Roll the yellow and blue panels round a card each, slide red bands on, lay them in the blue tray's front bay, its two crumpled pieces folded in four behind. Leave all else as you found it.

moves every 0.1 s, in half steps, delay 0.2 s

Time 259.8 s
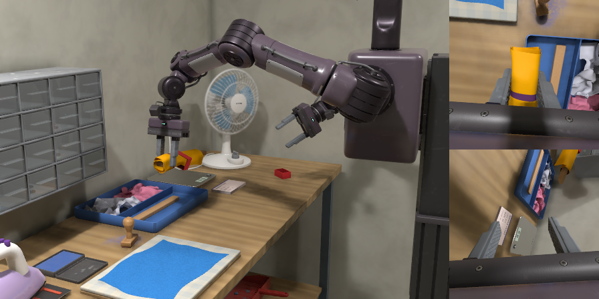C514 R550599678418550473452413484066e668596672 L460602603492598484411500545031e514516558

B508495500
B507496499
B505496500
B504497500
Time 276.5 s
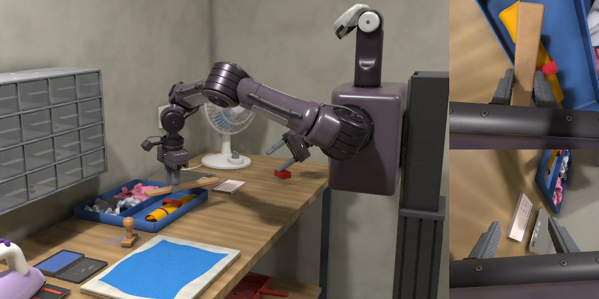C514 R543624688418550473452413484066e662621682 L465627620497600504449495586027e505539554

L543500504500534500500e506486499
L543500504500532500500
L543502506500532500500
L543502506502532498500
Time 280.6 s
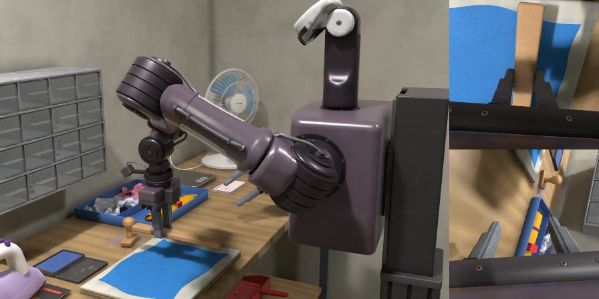C514 R505624599418550473452414484066e624621592 L464629538503600505547494588027e471530465

hold
hold
hold
hold
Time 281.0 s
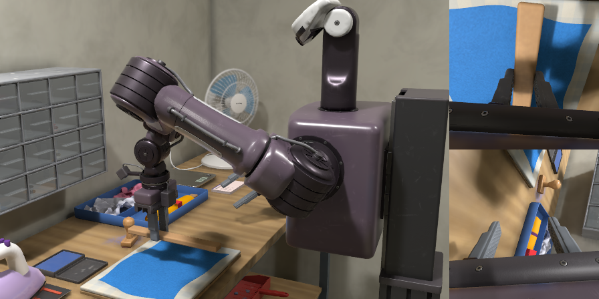C514 R505624598418550473452413485066e623621592 L464629538503600504547495588027e471530465

hold
L502504496
L502508498
L502510496
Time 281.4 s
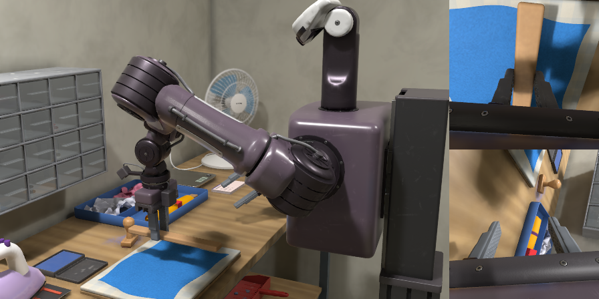C514 R505624598418550473452413484066e623621592 L464629537503600504547495588027e471531464

L502510496
L502510496
L500510496
L500510496
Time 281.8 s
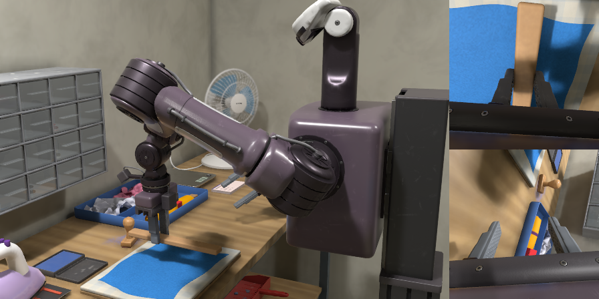C514 R505624598418550473452413484066e623621592 L464631537503600504547495588027e470532465

L500510496
L502510496
L502510496
L499508494
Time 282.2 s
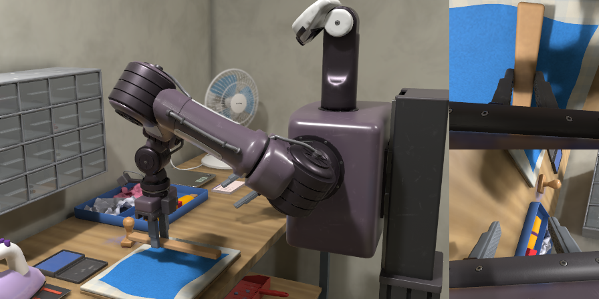C514 R505624598418550473452413484066e623621592 L463634537503600504547495588027e469533465

L499510494
L502510496
L502510496
L502510496500500502500
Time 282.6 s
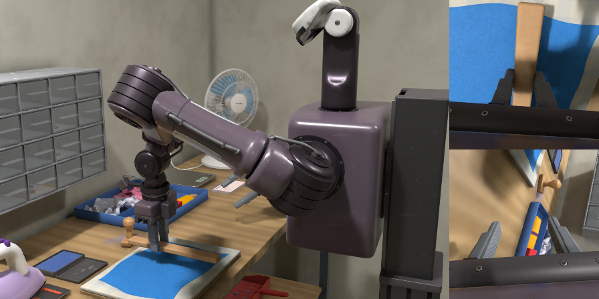C514 R505624598418550473452413484066e623621592 L463636536503600504547495588027e469534465

L502510496
L500510498
L500510498
L500510496
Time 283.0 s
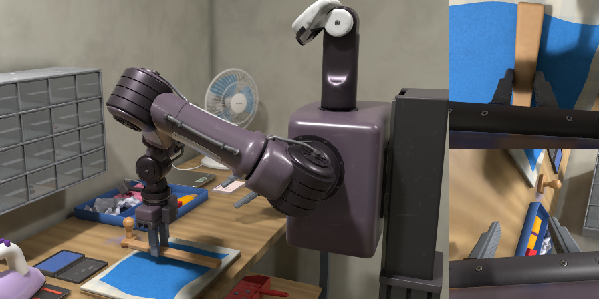C514 R505624598418550473452413484066e623621592 L464639536502600504547495588027e468536465

L502510496
L502510496
L502508496
L500508498
